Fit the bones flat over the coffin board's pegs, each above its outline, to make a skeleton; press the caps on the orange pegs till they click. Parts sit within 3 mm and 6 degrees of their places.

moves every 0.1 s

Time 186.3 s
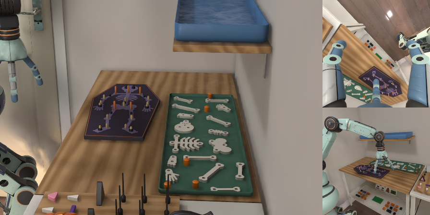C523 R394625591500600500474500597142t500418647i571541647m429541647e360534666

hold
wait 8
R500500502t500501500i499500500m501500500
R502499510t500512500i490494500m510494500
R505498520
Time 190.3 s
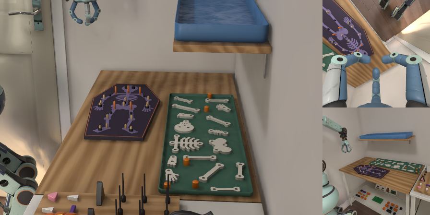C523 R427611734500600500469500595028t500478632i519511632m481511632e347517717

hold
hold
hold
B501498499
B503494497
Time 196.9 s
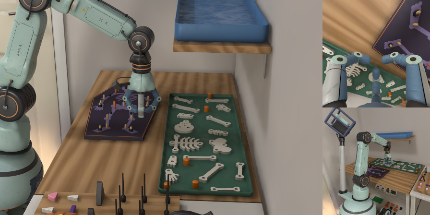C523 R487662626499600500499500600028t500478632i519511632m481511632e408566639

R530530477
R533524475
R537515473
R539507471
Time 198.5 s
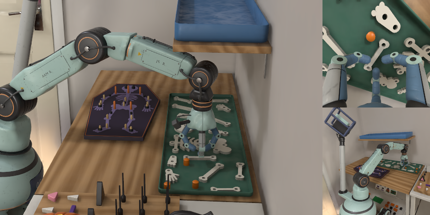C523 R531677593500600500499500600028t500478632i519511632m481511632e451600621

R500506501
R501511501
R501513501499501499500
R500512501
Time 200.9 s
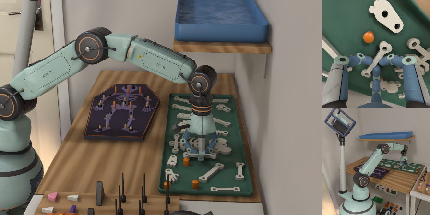C523 R531680593500600500499500600015t500483632i512508632m488508632e451600621

R484487516500489500500i500498500
R472494528500481500500
R465497534500477500500
R463499537500475500500
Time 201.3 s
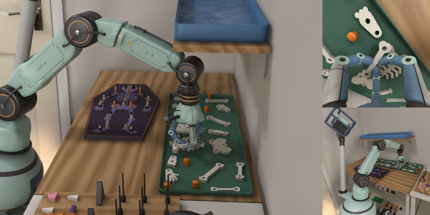C523 R521677604501600499474501597015t500483632i513507632m488508632e441587628

R463500537500475500500
R463500536500475501500
R462499537501475501500
R462499537501475501500
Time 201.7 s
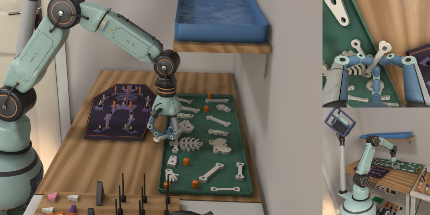C523 R504677620501600500440501580015t500483632i513507632m488508632e427575635

R463499537500475501500
R463497537500475500500
R463494536500476500500
R463492536500476501500
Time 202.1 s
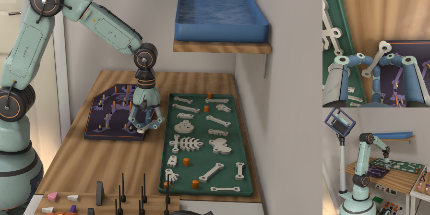C523 R487675636502600499414502552015t500483632i513507632m488508632e412567640

R465494535501476501500
R468498532501478501500
R475503525501484501500
R484505516500489501500
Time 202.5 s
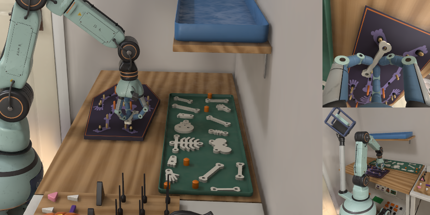C523 R473674649501600500402501522015t500483632i513507632m488508632e401563641

R493504507
R498501503501499500500
hold
hold
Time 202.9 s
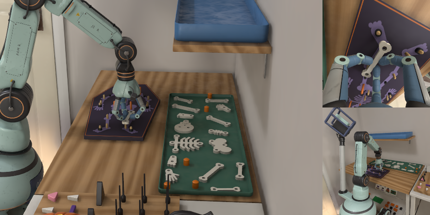C523 R471675651501600500402501518015t500483632i513507632m488508632e400563640

hold
hold
R501500499
hold
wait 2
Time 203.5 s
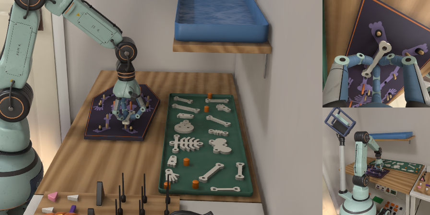C523 R471675651501600500402501518015t500483632i513507632m488508632e400563640

R500500500499501500500
R499500501498501500500
R499501501499501500500
R500503500
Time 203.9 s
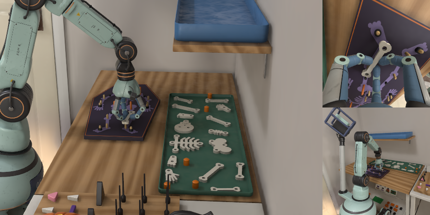C523 R471675651501600499402501519015t500483632i513507632m488508632e400563640

R500506500
R500509500
R500510500
R500509500
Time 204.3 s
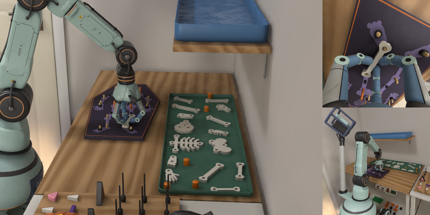C523 R471679651501600499402501519015t500483632i513507632m488508632e403564641

R500505500
hold
hold
Rt500501500i500499500m499499500
Rm500499500
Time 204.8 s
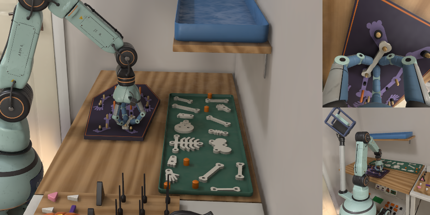C523 R471680651501600499402501519015t500483632i513507632m488507632e403564641

Rt500499500i501501500m499501500
Rt500497500i503502500m497502500
Rt500497500
hold
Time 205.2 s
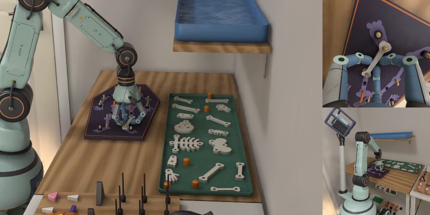C523 R471680651501600499402501519020t500480633i515509632m486509632e403564641

Ri502501500m497501500
Ri502501500
hold
R500496500
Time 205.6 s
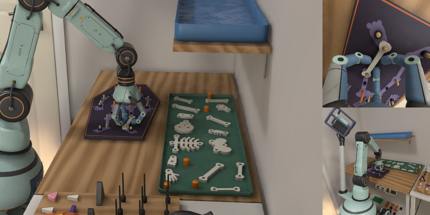C523 R471680651501600499402501519024t500479633i517510632m483510632e403564641

R500491500
R502486499500503500500t500501500
R505485497500508500500t500499500i502501500m498501500
R510490494500515500500
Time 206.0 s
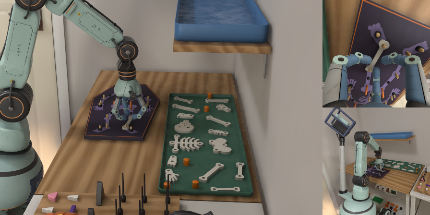C523 R473674650501600499404501528025t500479633i518510632m482510632e401563641

R515495492500522500500
R517499491500526500500
R518501490500527500500
R518503490500527500500
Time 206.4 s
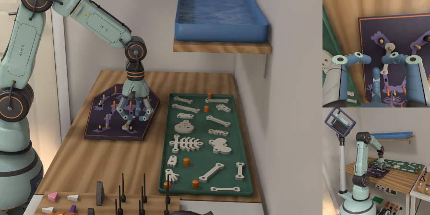C523 R481674646500600499422501562027t500479633i519511632m481511632e406565641

R519505490500528500500
R519506490500528499500
R518506490500527499500
R518506490500527500500
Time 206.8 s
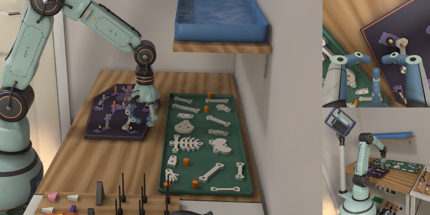C523 R489676642500600499454501589027t500479633i519511632m481511632e414568641

R518506490500528500500
R519504490500528499500
R518501490500527499500
R518500490500527500500
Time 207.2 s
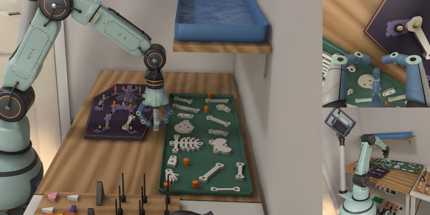C523 R497678638500600499495501600027t500479633i519511632m481511632e421571640

R518500490500527500500
R518500490500527500500
R518500490500527500500
R519500490500528499500
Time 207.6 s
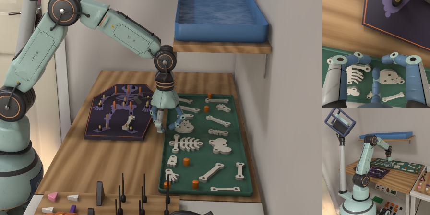C523 R505678633500600500536500593027t500479633i519511632m481511632e427575639

R518500490500527499500
R517500490500526500500
R516500491500524500500
R513501494500519500500
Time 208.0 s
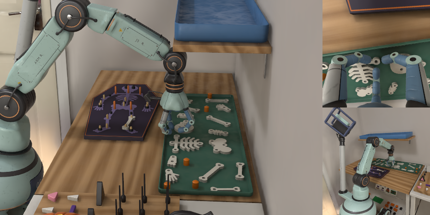C523 R512678629500600500569500573027t500479633i519511632m481511632e433579637

R509501496500513500500
R504501498500507500500
R501500499
hold
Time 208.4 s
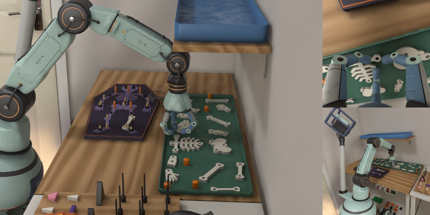C523 R514678628500600500575500566027t500479633i519511632m481511632e435581637

hold
R499504501
R499508502
R499510501
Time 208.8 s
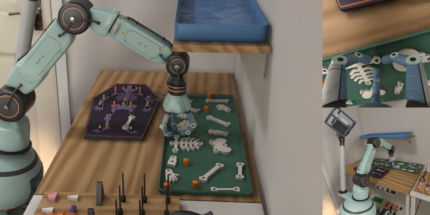C523 R514680629500600500575500566027t500479633i519511632m481511632e436581637

R500509500
R501507498
R502505496
R503504492
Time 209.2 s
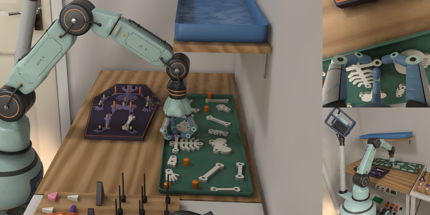C523 R514682628500600500575500567026t500479633i519511632m483511630e437582637

R504505488m498500502
R504504486500500500500m497500503
R504504486m495500505
R504504488m494501505
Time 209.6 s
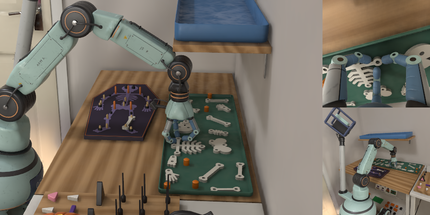C523 R516683622501600500575499567025t500478633i519511632m486510629e438583635

R503504490m493501506
R502504494m492501506
Rm491502507
Rm490502507
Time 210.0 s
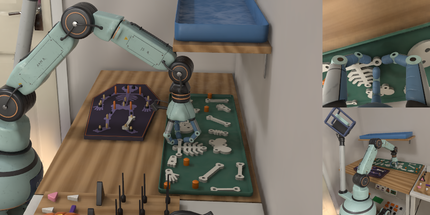C523 R517682620501600500574499567025t500478633i519511632m484509631e439584634

Rm490503507
Rm490503506
Rm490503506
Rm490504506
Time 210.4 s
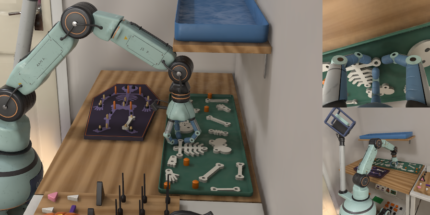C523 R517682620502600499575499567027t500478633i519511632m481509632e439584634

Rm491504506
hold
Rm492505506
hold
Rm493505506
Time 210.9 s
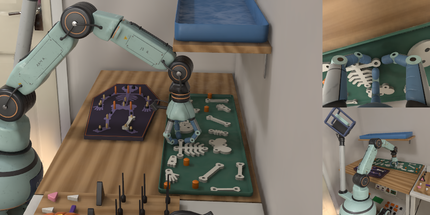C523 R517682620502600499575499567028t500478633i519511632m480510633e438584634

hold
Rm498502502
hold
Rm499501501
R499502500m499501501
R499499500m500501501
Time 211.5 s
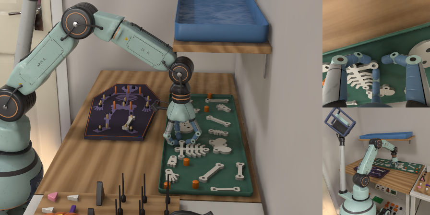C523 R517683620501600500575500567030t500478633i519511632m478512635e439584634

R500495500
R500492500m502500500
R500490500m503498498
R500489500m503498497
